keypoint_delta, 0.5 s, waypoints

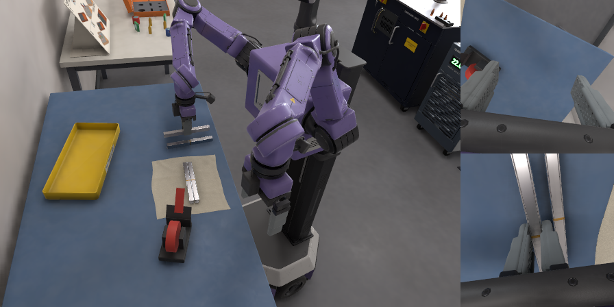R -117 800 978, 0 100 0, 32 0 -95, 15. L 92 562 439, 0 100 0, 47 0 -88, 94. Base. Camera 844, 4 68 73, 100 -5 0

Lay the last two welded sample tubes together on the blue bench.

R504529500495500513504500485 L500500500 B500500500
